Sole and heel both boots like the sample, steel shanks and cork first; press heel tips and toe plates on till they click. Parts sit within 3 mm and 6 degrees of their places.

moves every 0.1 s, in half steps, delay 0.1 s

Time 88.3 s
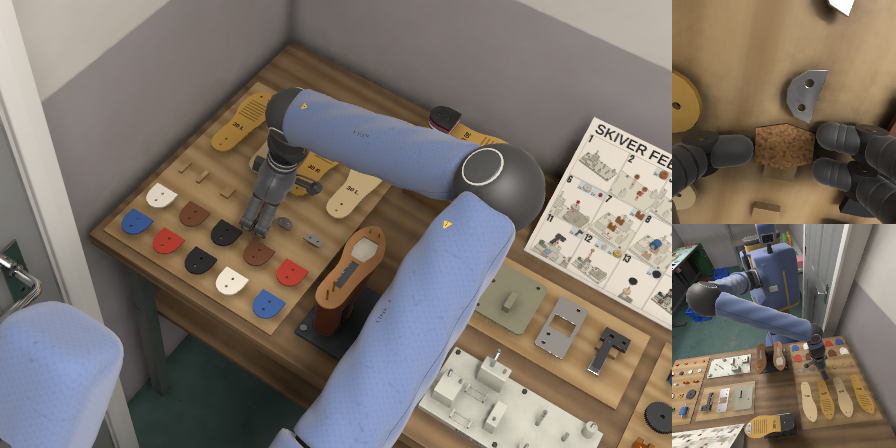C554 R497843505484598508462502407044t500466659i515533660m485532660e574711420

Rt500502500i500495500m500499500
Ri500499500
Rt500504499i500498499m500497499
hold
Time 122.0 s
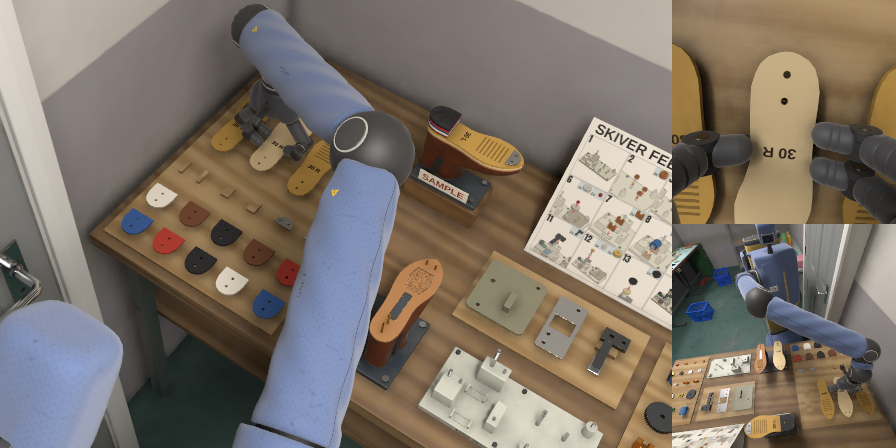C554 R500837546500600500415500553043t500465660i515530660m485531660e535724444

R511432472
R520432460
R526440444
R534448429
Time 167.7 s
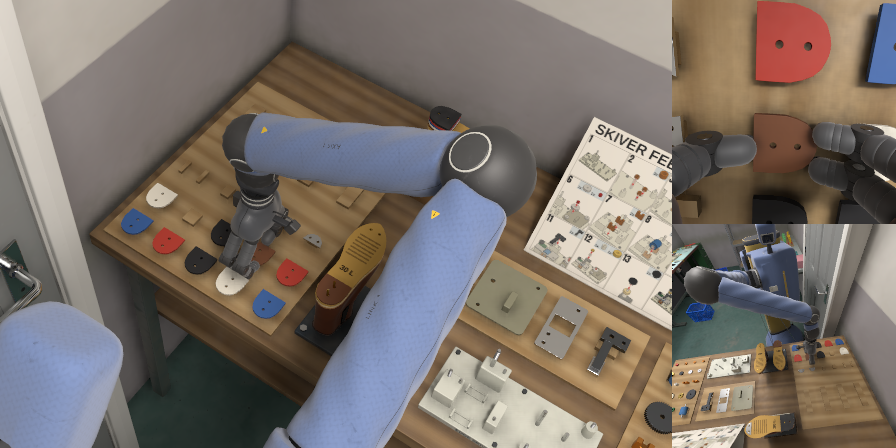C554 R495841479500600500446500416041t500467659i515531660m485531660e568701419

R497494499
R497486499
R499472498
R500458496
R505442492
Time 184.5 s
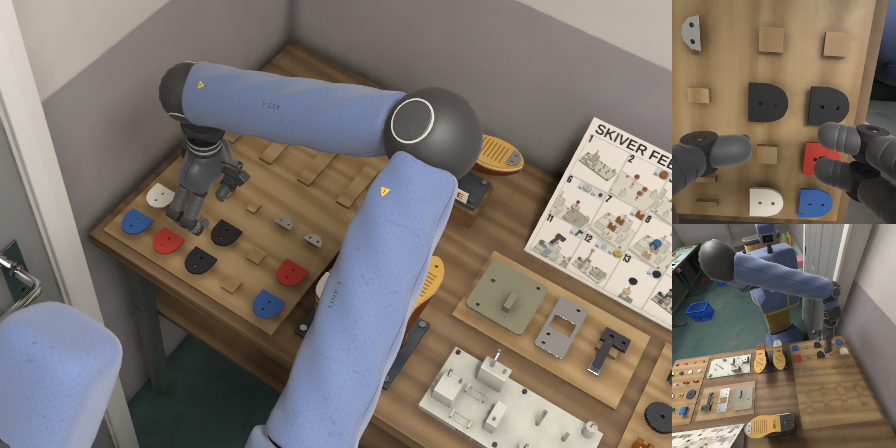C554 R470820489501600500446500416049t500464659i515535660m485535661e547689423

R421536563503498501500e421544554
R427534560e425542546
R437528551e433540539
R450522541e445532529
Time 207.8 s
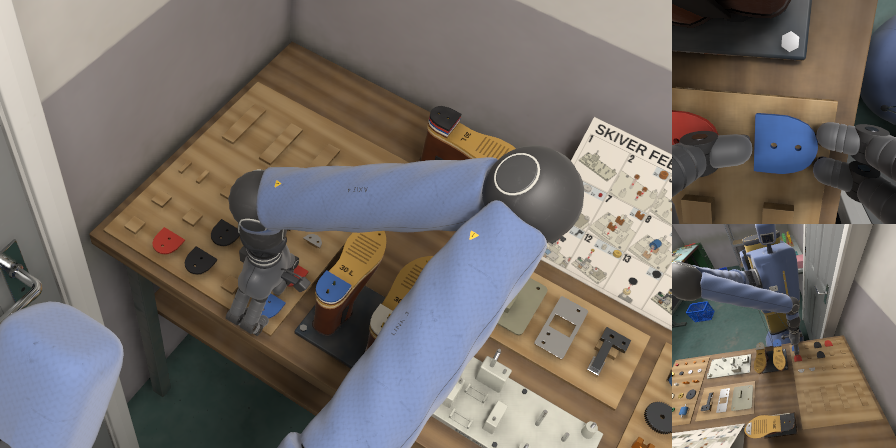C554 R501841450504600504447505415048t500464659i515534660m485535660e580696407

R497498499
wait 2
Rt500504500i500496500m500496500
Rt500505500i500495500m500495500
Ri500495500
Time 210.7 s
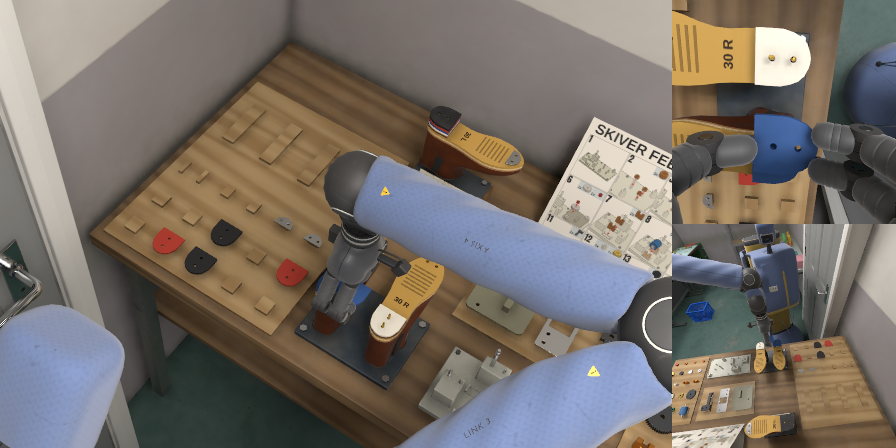C554 R540799431501600504446504416040t500468660i515530660m485530660e610685347

R551514473e533532458
R532512483499500498500e522522475
R517508489e512514485
R507502496
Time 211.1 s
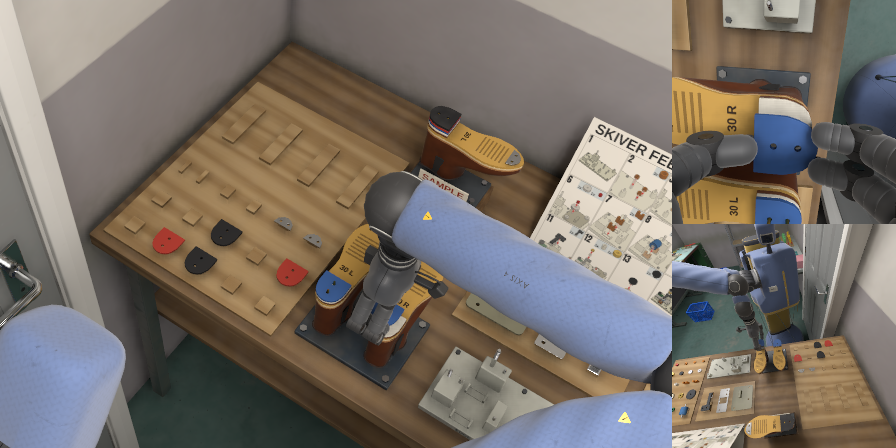C554 R550802426501600503446504416040t500468660i515530660m485530660e615689341

R501498497
hold
hold
hold
R497502499
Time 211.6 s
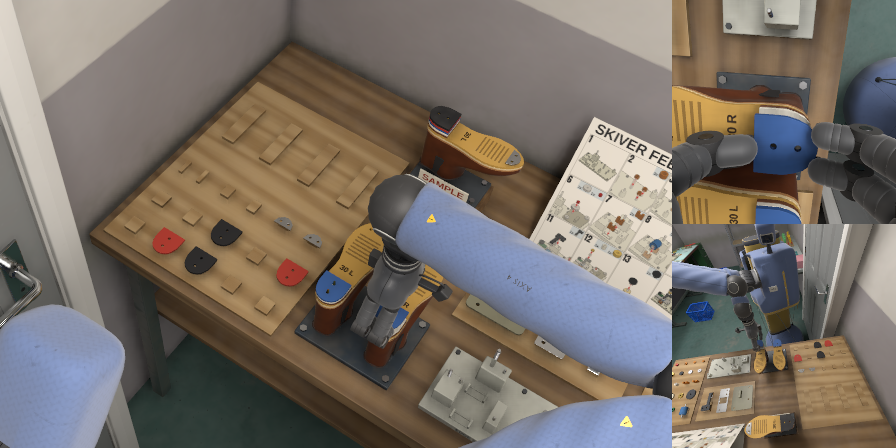C554 R551803426502600503446504416040t500468660i515530660m485530660e615690340

R497506499
R497508499
R497508499
R497506499
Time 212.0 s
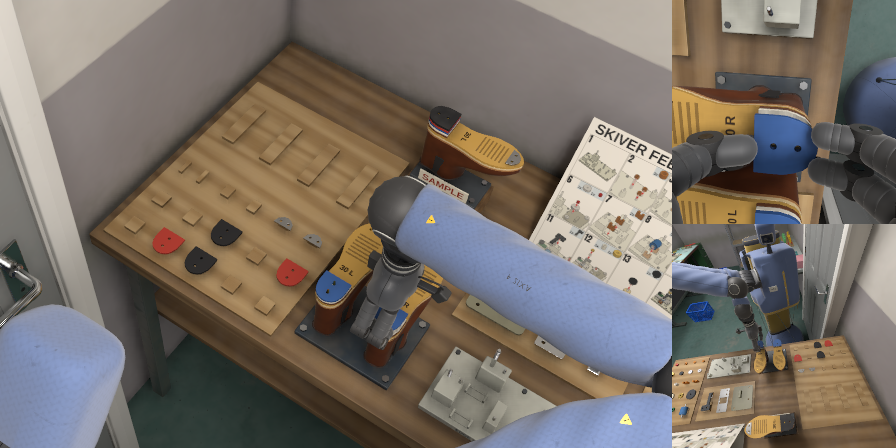C554 R551805426502600503446504416040t500468660i515530660m485530660e615690341

R497506499
R497506499
R499506498
R498506497t500510495m500494499
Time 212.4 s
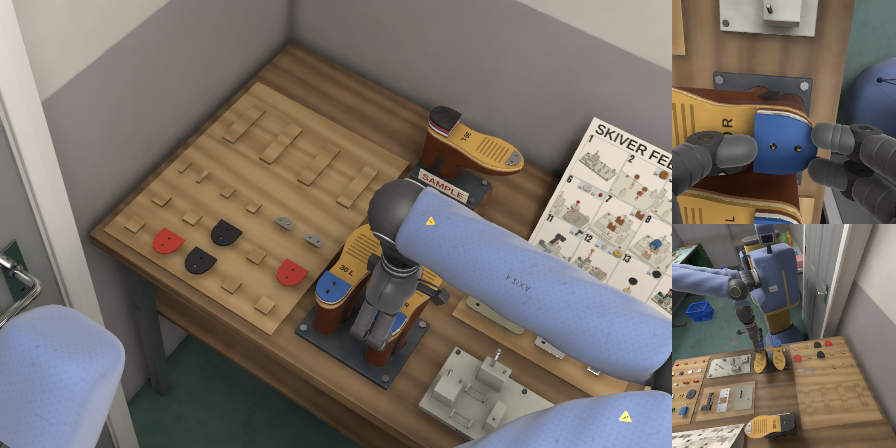C554 R551807426502600503446504416040t500468660i515530660m485530660e616691342

R496506498
R497504499
hold
hold
R497498499
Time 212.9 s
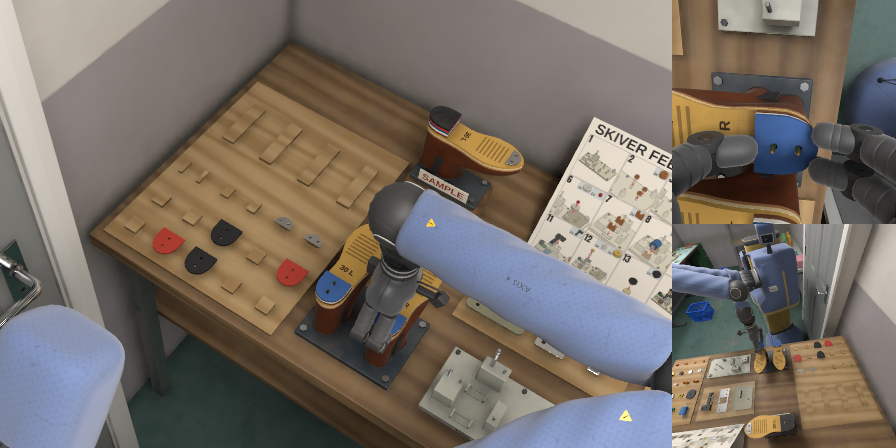C554 R551808426502600503446504416040t500468659i515530660m485531660e616692343

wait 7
Rt500507497i500495499m500496499
Rt500502499i500499500m500499500
Rt500499500i500501500m500501500
Rt500497500i500502500m500502500
R496500498t500496500i500504500m500504500
Rm500504501
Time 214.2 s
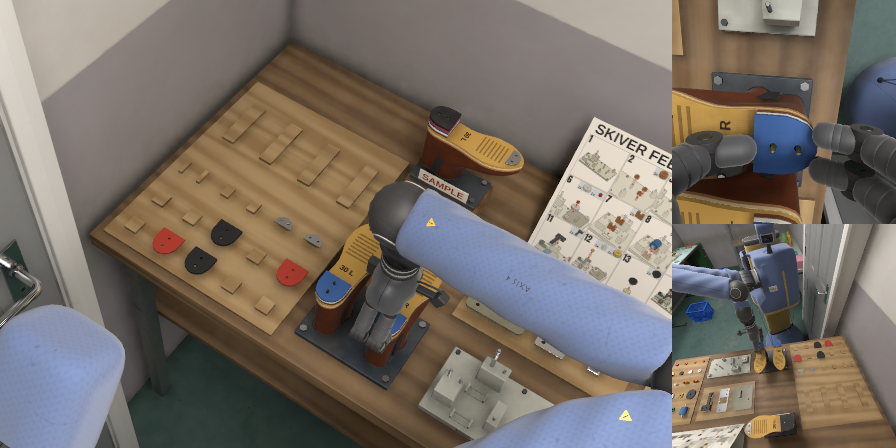C554 R551808426502600503446504416042t500467659i515531660m485531660e616692343

Ri500504501m500504501
R499498498i500502500m500502500
Rm500500499
Rt500500499
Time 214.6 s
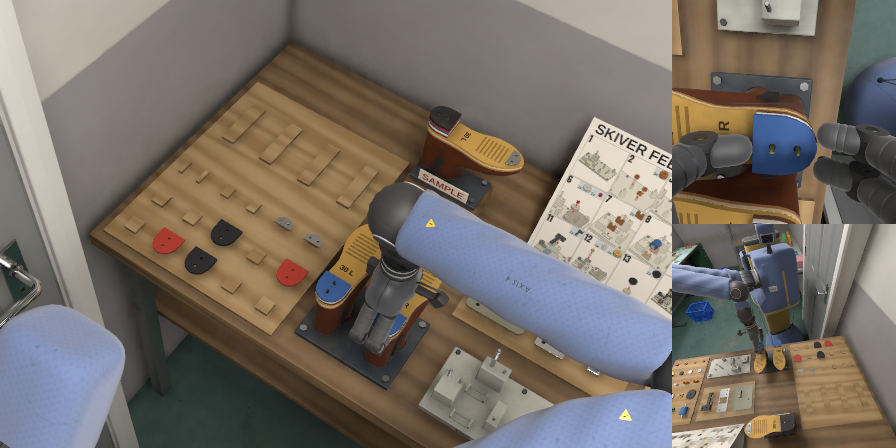C554 R551808426502600503446504416049t500464659i515535660m485535661e616692343

R497494499
R497488499i500499500
R496478500
R488466503
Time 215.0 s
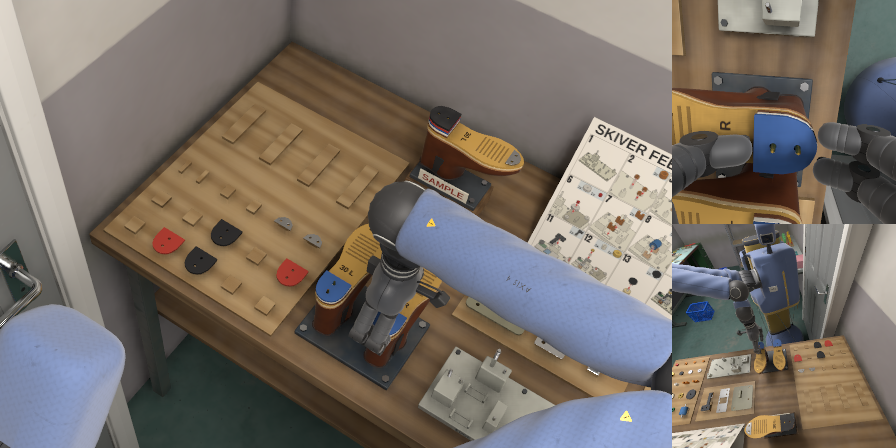C554 R551808426502600503446504416048t500464658i515535660m485535660e616692342

R478456509
R465452519e475468516
R450454529e467462530
R433468537e461466550
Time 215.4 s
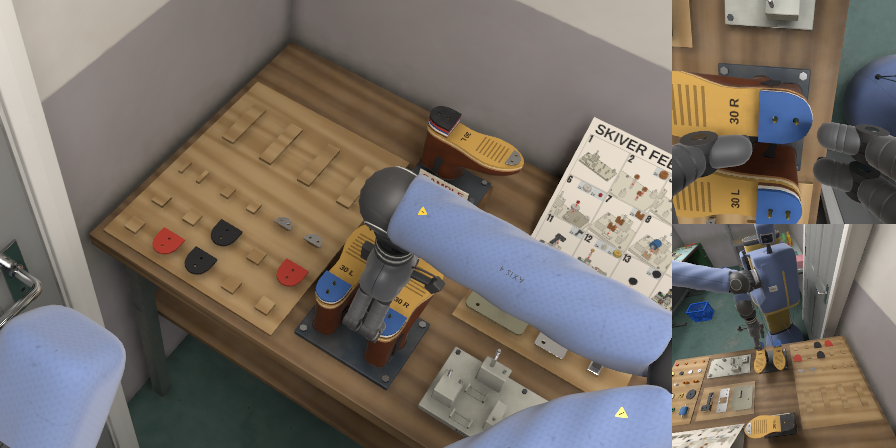C554 R547799428502600503446504416048t500464658i515534660m485535660e612687344

R420488542498500501500e456474570
R415508548e455482582
R411520550e453492591
R409530550e452500593
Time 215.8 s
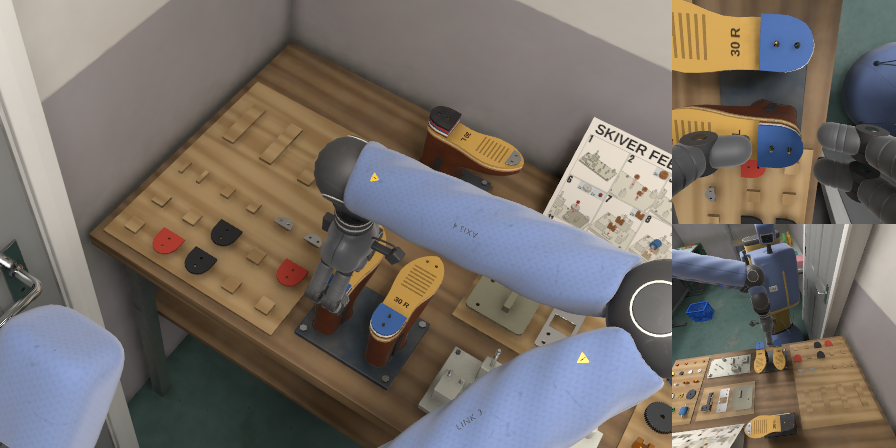C554 R531796437502600502446503416048t500464658i515534660m485535660e601679359

R409536550e450506594
R409540550e449512596
R411540550e447516592
R410540549499500503500e444520589
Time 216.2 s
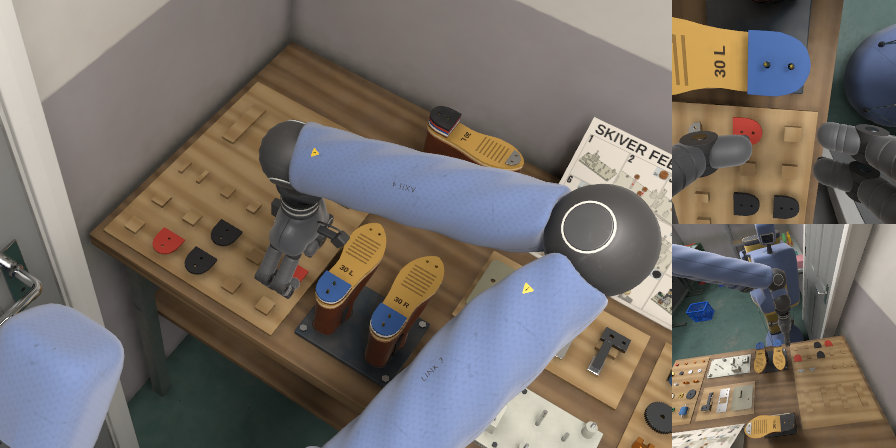C554 R511804449503600502446503416048t500464658i515534660m485535660e587678381

R409540550e442524588
R411540550e437524584
R410540552e435528581
R410540552e435532578
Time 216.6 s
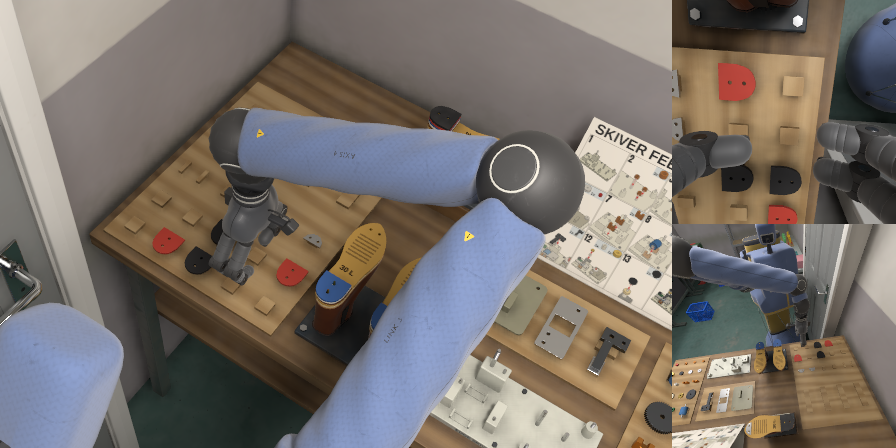C554 R491814460502600500446501416048t500464658i515534660m485535660e571682401

R411540550501500502500e433534574
R413538549e432534568
R413538549e431536564
R415536548e431536559
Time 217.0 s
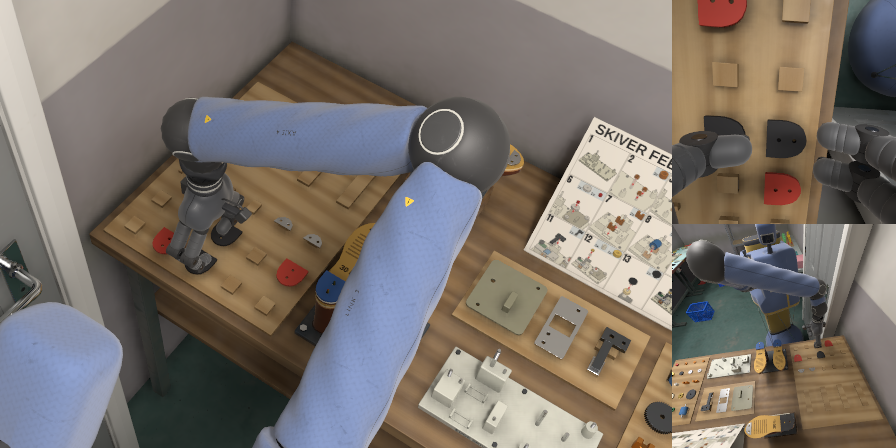C554 R470824472501600500446501416048t500464658i515534660m485535660e550690421

R423534543e437534551
R437528535501500502500e449530539
R453520527e463524528
R468512517
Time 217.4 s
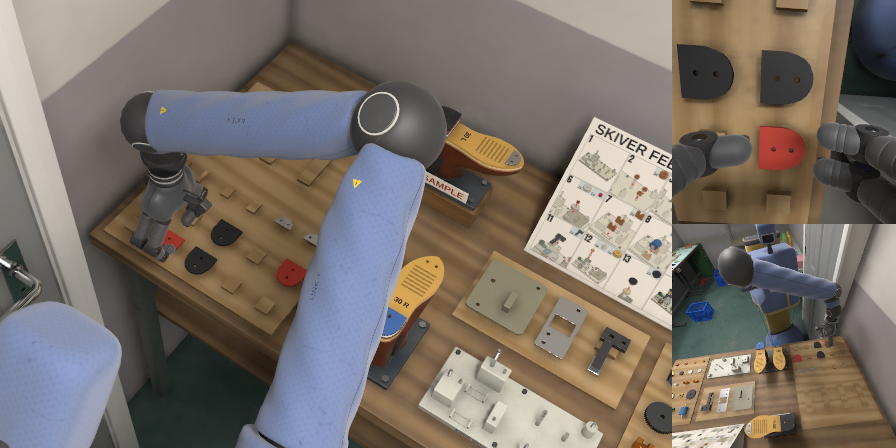C554 R455831480501600499446500416048t500464658i515534660m485535660e539695429

R480506510
hold
hold
hold
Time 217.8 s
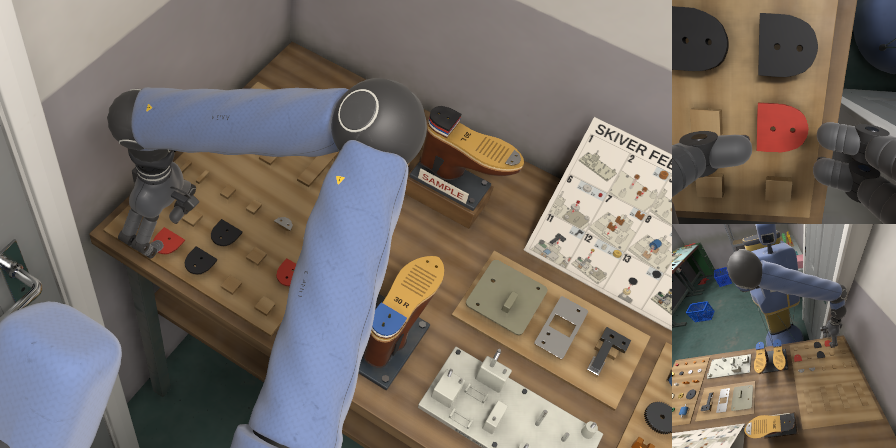C554 R451833483501600500446500416048t500464658i515534660m485535660e535697432

R497504499
R498510501
R501520502
R501528502
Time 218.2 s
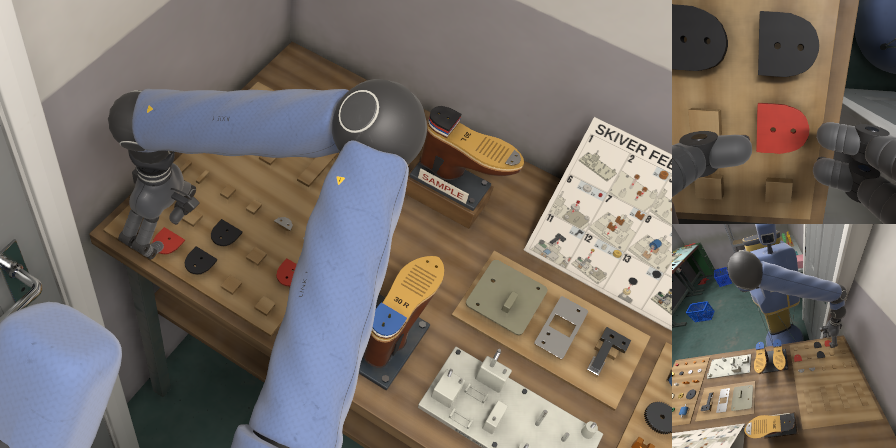C554 R451834483500600500446500416048t500464658i515534660m485535660e534698432

R500528500499498498500
R499522498
R499514498
R500508500
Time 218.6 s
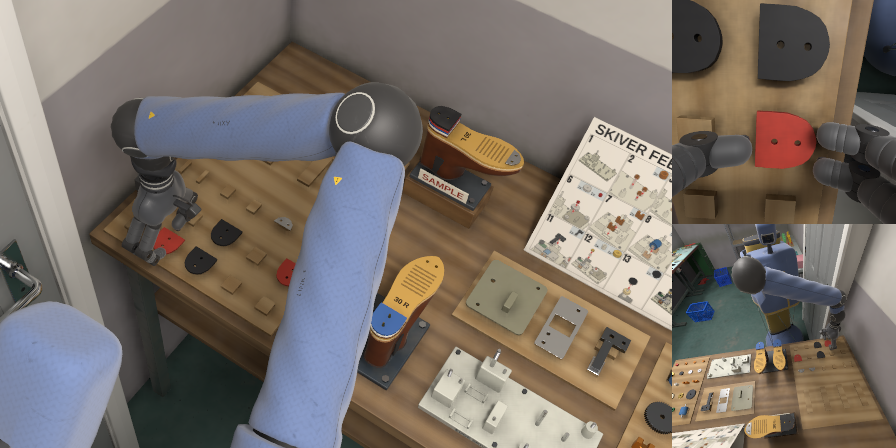C554 R451841483501600499447500415048t500464658i515534660m485535660e534702435

hold
R497498499
hold
hold
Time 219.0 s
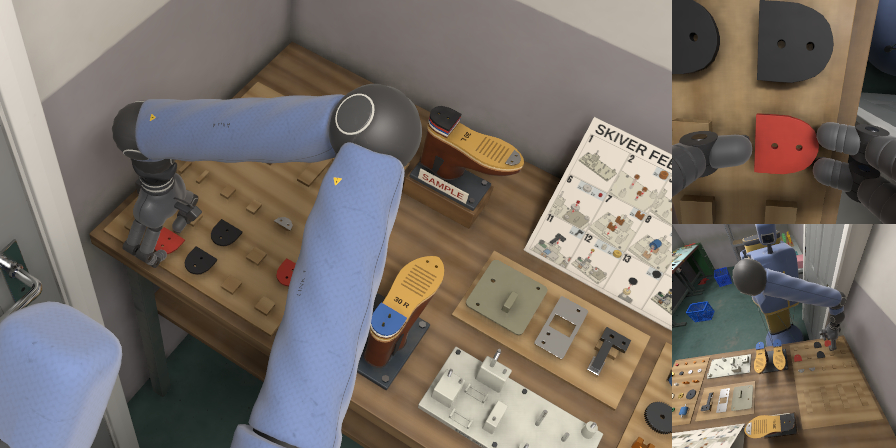C554 R451841483501600500447500415048t500464658i515534660m485535660e534702435

Rt500504500i500496500m500496500
Rt500505500i500495500m500495500
Rt500504500i500495500
Rt500506500i500495500m500495500
Rt500503499i500498499m500499499
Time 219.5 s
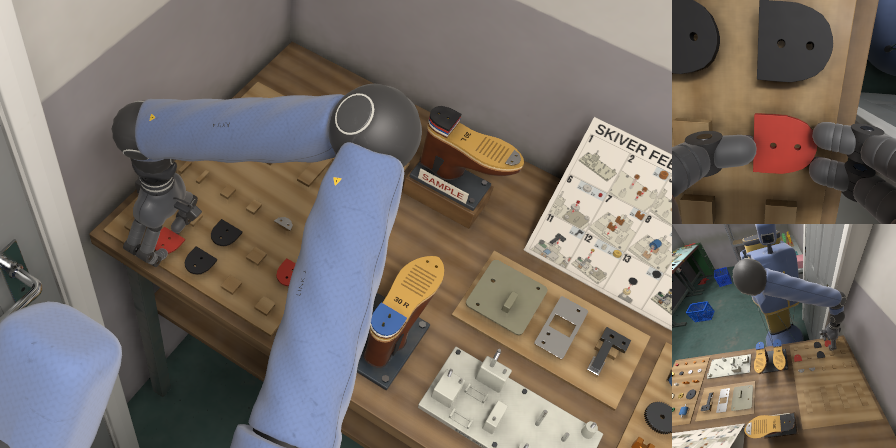C554 R451841483501600500447500415041t500467659i515531661m485531660e534702435

Rt500506498i500496498m500496499
Rt500509496i500493497m500494497
hold
Rt500509496m500493497
R499490498
R499480498
R501464497e503480489
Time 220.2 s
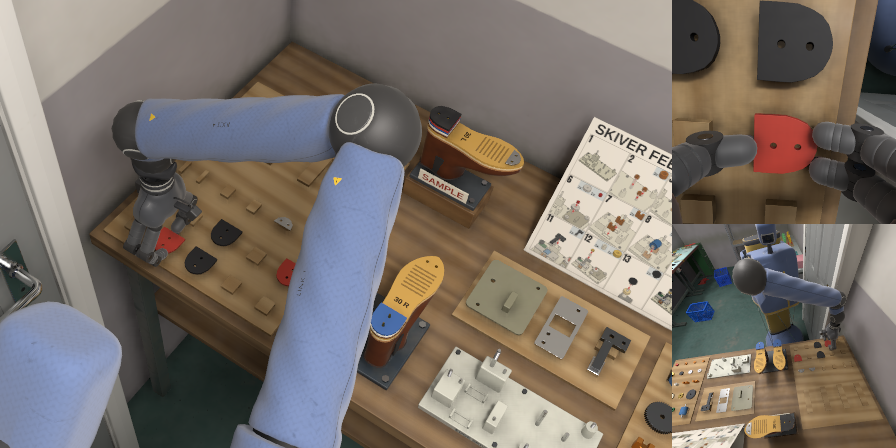C554 R451841483501600500447500415041t500467659i515531661m485531660e534702435

R503450493e507468481
R514436489e520462471
R528430480e532460464
R544430473e548458456
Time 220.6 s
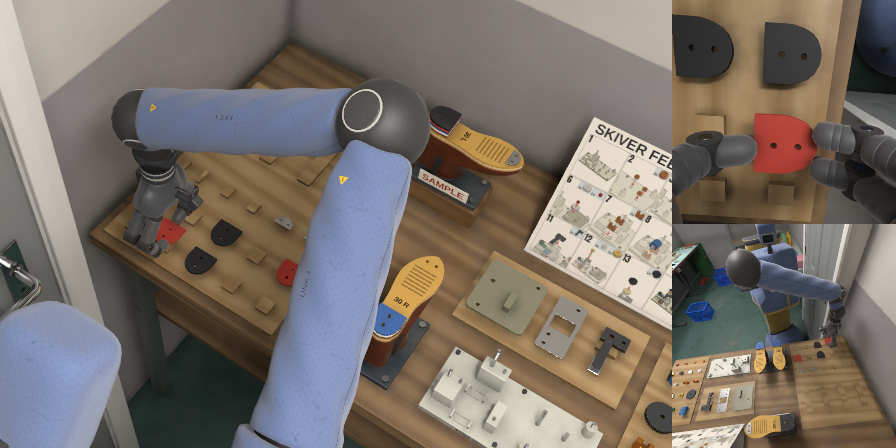C554 R453831482501600500447500415041t500468659i515531661m485531660e536695430

R557436467e558460452
R571448458e570468447
R579460453e577474442
R586466449e580478439
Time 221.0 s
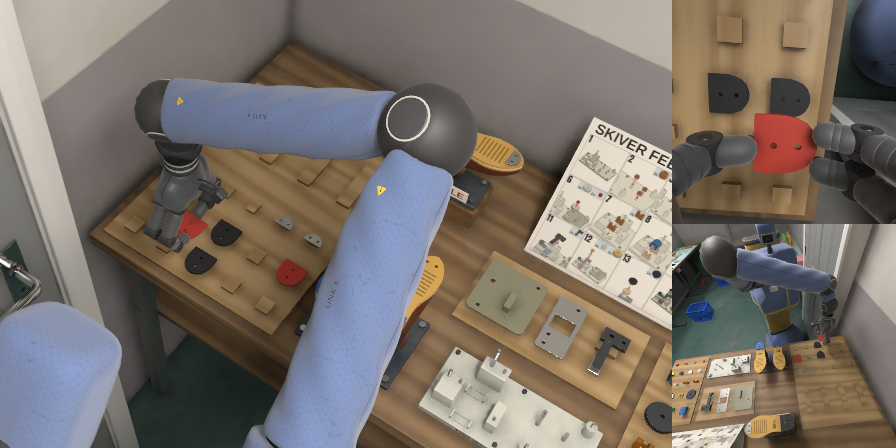C554 R468816474501600500447501415041t500468659i515531661m485531660e554684415

R588466448e579480434
R588470448e580484431
R588470448e578486428
R588468448500500500500e575488423
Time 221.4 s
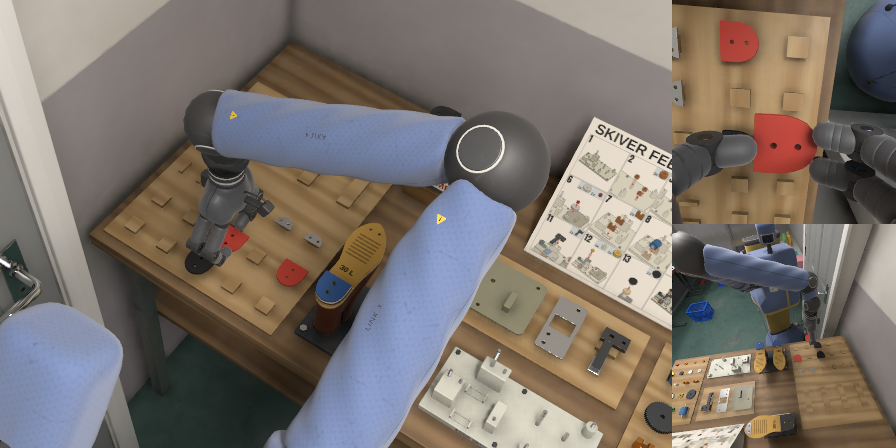C554 R488810463500600500447501415041t500468659i515531661m485531660e572680400

R588468448e572492420
R588472448e569498422
R586476449e566502421
R584484453e560506425
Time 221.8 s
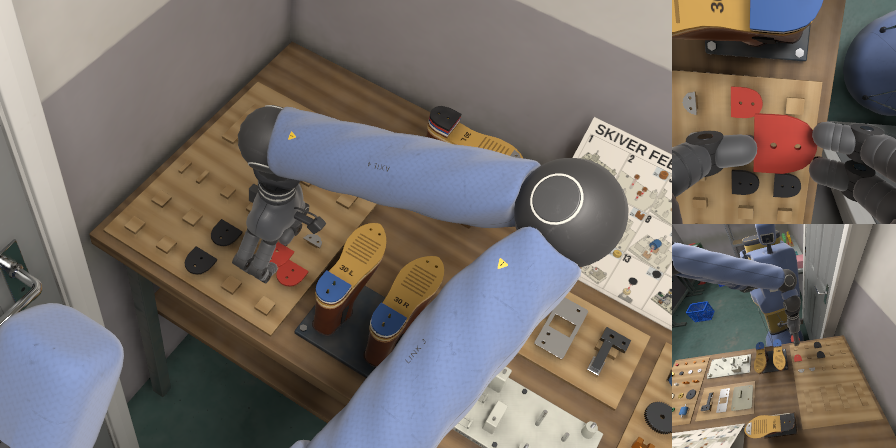C554 R506804453500600501447501415041t500467659i515531661m485531660e584679385

R576490455
R562496464
R548500470
R531502481
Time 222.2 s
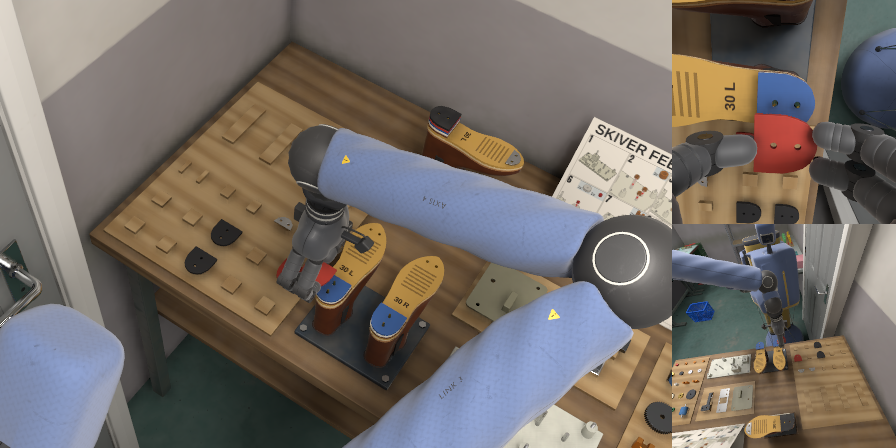C554 R524802443500600501447501415041t500467659i515531661m485531660e599682368

R517502489
R506500494
hold
hold
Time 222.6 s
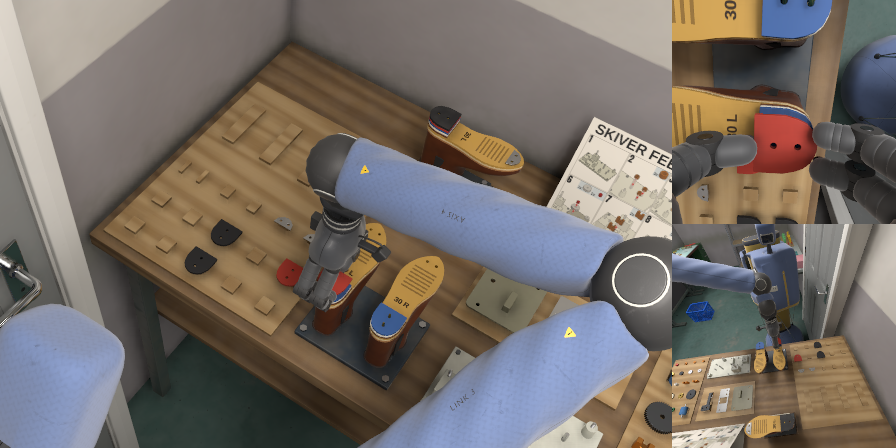C554 R528803441500600500447500415041t500467659i515531661m485531660e601683366

hold
R497498499499502498500
R497502499e501500502
R496504498500502500500e502502499
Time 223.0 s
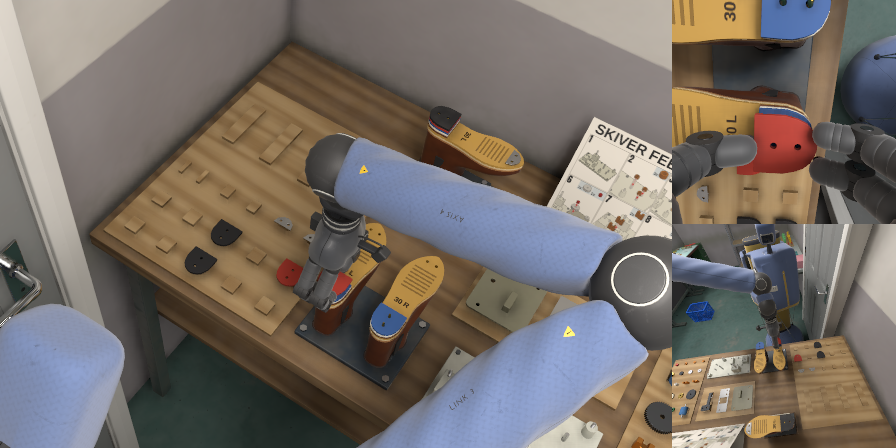C554 R528803441501600500446500416041t500467659i515531661m485531660e600682366

R496506498
R499506498
R499506498
R497508499
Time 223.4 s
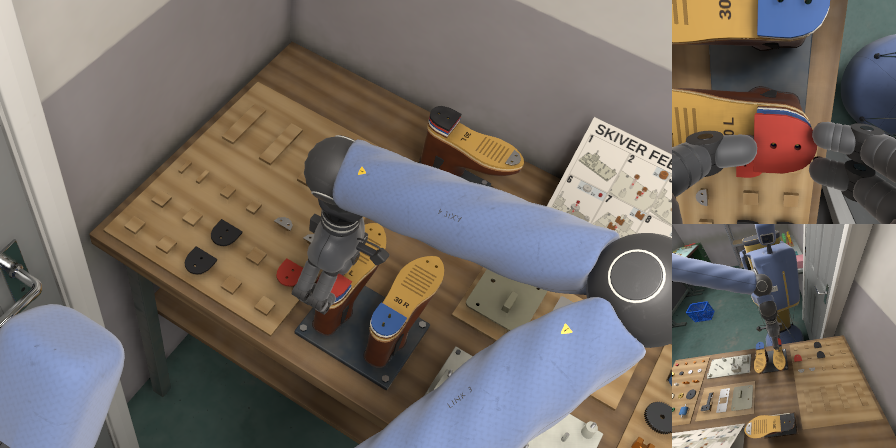C554 R528805441501600500446500416041t500467659i515531661m485531660e600683367

R497508499
R497504499
hold
hold
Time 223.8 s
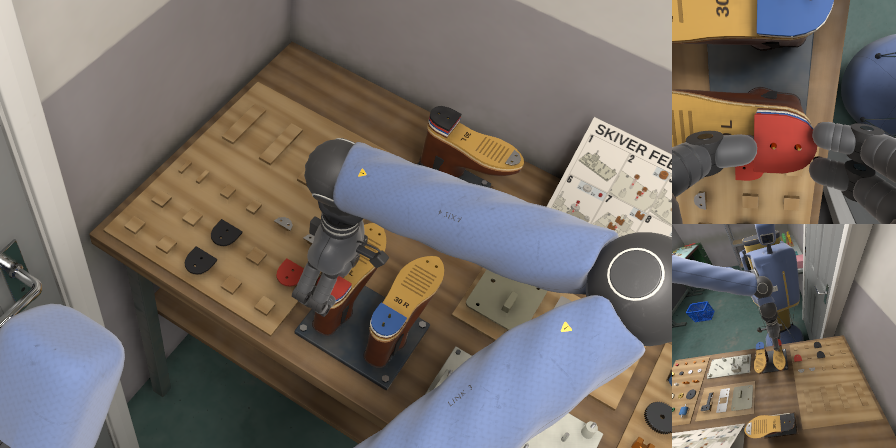C554 R528807441501600500446500416041t500468659i515531661m485531660e601684368

Rt500505498i500496499m500496499
Rt500501500i500499500m500499500
Rt500498500i500502500m500502500
Rt500497500i500503500m500503500
Rt500496500i500504500m500504501
R498498497m500502500
hold
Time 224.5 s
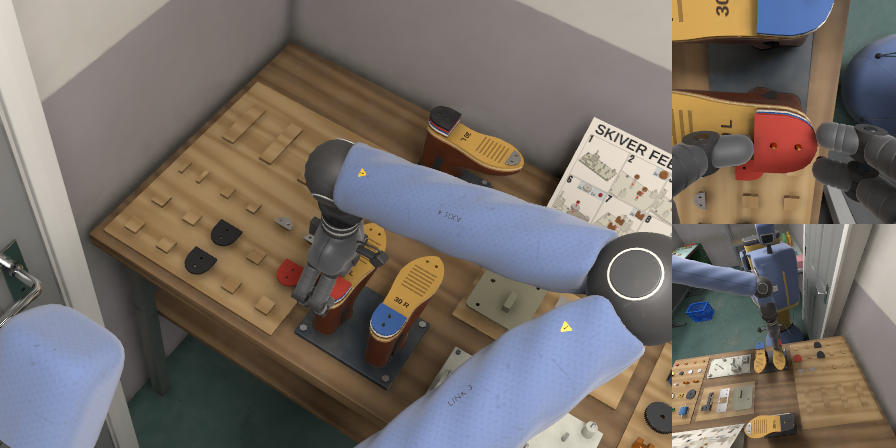C554 R528807441501600500446500416047t500464659i515534661m485534661e601684368

Rt500500499i500500499
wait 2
R497492502
R495486503
R491478508
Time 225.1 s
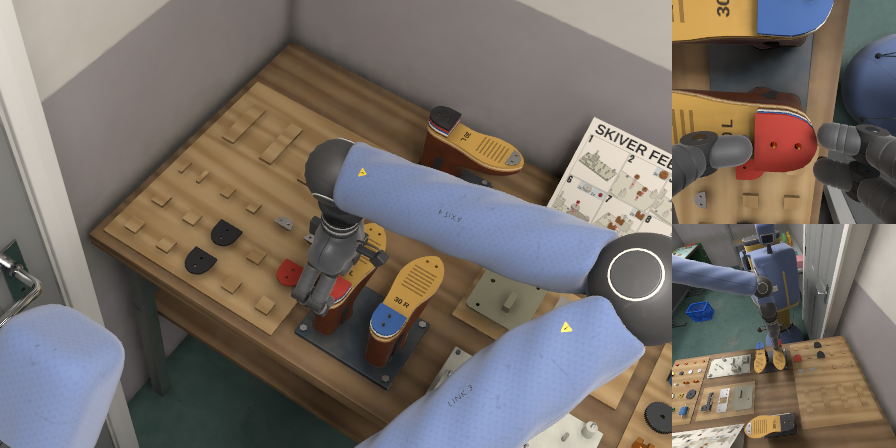C554 R528806441500600500446500416048t500464658i515534660m485535660e601684368

R486472518
R477474531
R468484543e470488535
R464504553e466496552
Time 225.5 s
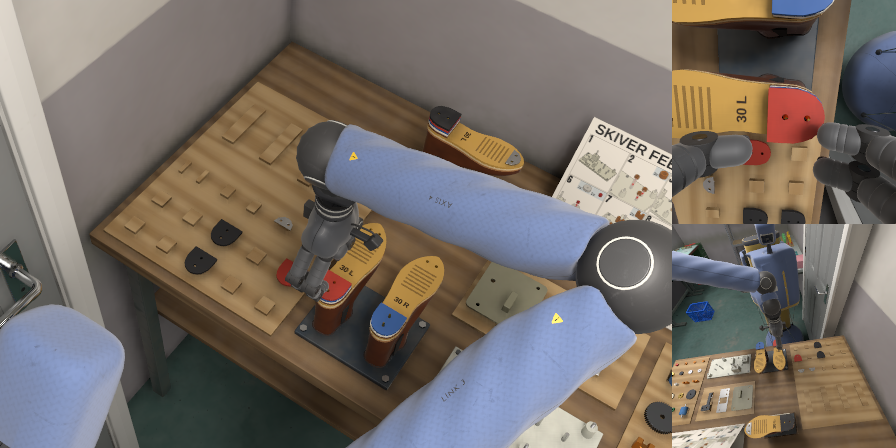C554 R524801448500600500446500416048t500464658i515534660m485535660e595680372

R460526560e466508566
R461550562
R463570558503498501500
R467580549
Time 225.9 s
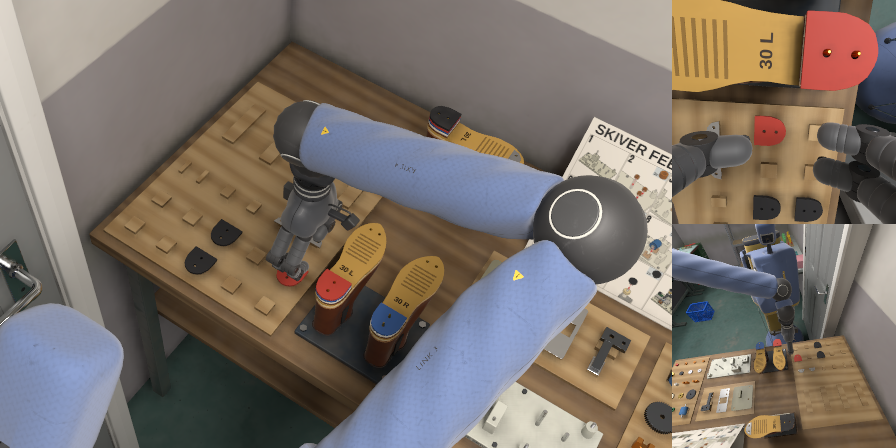C554 R515812461501600500446500416048t500464658i515534660m485535660e587684389

R472580539e482546565
R479572527e486542553
R486562518e495540541
R492546510e500532526
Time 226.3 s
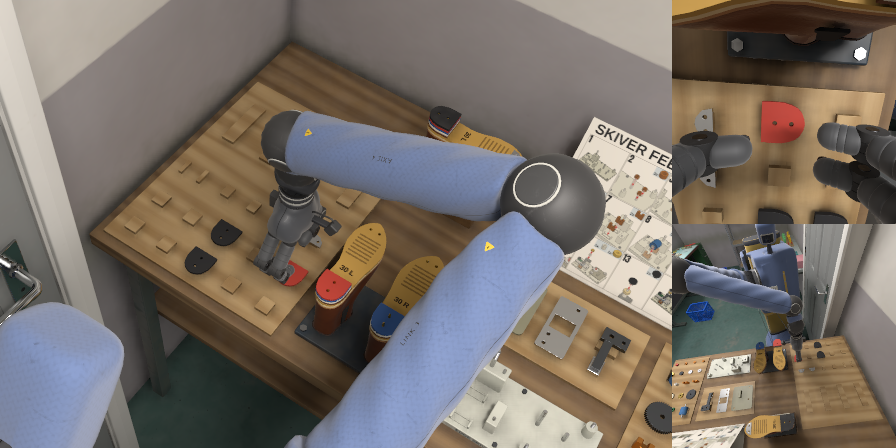C554 R511827468501600500446500416048t500464658i515534660m485535660e583691400

R497528502
R497514499
hold
hold
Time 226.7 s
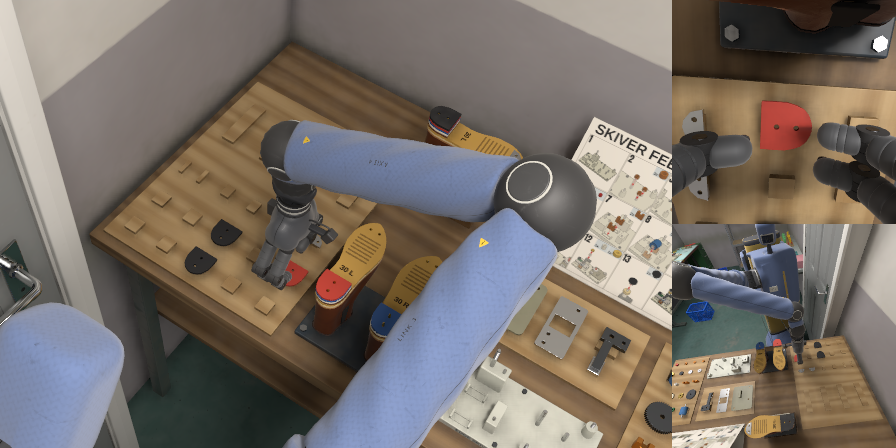C554 R510833469500600500446500416048t500464658i515534660m485535660e582695404

hold
R499504498
R499510498
R501520497
R501528497499500498500
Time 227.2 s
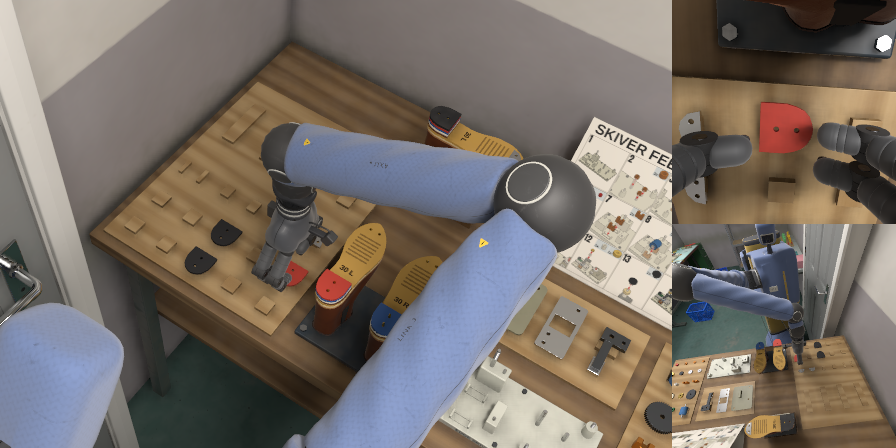C554 R510834469500600501446501416048t500464658i515534660m485535660e583696404

R501528497
R499522498
R499514498
R499506498
